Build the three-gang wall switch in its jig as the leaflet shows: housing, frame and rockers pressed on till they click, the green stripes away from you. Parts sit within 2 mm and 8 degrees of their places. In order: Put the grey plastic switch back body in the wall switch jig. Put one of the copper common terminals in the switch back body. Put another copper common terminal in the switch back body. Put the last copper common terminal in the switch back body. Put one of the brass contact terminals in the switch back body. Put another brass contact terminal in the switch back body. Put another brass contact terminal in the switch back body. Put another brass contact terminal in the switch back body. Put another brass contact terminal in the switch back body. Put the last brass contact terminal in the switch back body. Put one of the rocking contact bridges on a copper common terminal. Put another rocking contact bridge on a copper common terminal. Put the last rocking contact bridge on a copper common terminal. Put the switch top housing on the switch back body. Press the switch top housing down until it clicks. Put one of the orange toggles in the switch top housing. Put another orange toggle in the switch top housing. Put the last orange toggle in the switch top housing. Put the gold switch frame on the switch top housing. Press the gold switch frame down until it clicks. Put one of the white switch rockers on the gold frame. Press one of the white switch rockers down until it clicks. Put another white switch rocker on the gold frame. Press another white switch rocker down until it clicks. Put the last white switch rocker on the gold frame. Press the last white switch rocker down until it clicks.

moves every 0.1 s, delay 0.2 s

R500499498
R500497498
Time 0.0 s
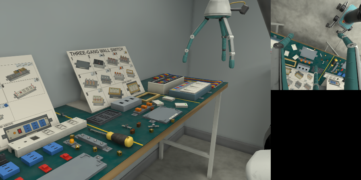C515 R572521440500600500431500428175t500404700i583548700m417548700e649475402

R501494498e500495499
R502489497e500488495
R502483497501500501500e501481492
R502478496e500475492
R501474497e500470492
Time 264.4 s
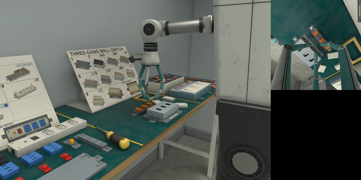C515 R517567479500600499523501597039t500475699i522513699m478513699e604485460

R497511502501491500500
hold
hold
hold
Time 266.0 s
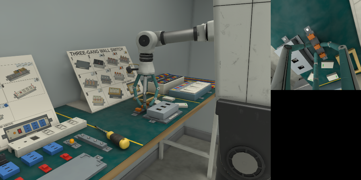C515 R515578482500600500510500599039t500475699i522513699m478513699e600490459

hold
Rt500502500i498499500m502499500
Rt500504500i496498500m504498500
Rt500504500
Rt500504500i496498500m504498500
Rt500504500i501500500m503498500
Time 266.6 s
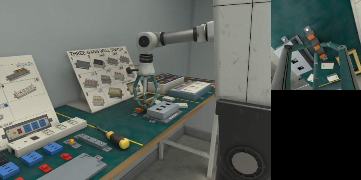C515 R515579482500600500510500599033t500477699i520512699m480512699e600490459

Rt500504500i501500500m503498500
Rt500504500m503498500
Rt500504500m503498500
Rt500504500i499500500m503498500
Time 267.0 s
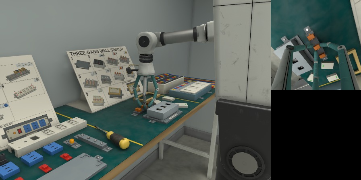C515 R515579482500600500510500599027t500483699i521512700m484509699e600490459

Rt500504500m503498500
Rt500501500i498499500m501500500
Rt500504498i493496498m506497498
Rt500507497i488493496m510494496
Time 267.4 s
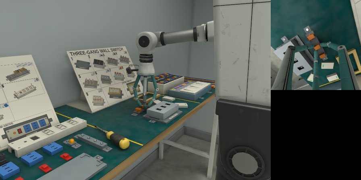C515 R515579482500600500510500599023t500486700i520512700m486508700e600490459

hold
Rt500504499i494496498m507495498
hold
Rm506495498
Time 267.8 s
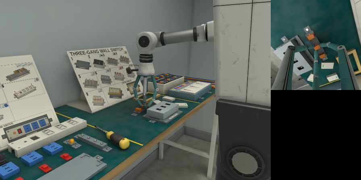C515 R515579482500600500510500599021t500487699i519511699m487508699e600490459

Ri494497498
hold
hold
R501489498
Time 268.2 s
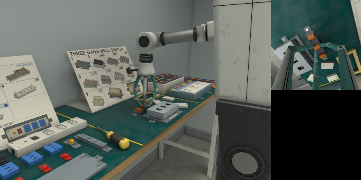C515 R515579482500600500510500599021t500487699i519511699m487508699e600490459

R501479498
R502469497
R503466494
R507469487
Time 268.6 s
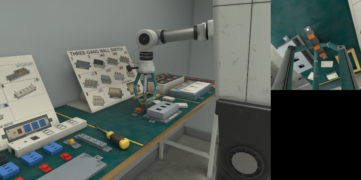C515 R515573482500600500510500599021t500486699i519511699m487508699e601488460

R511474479
R517481469
R523488461
R526495456
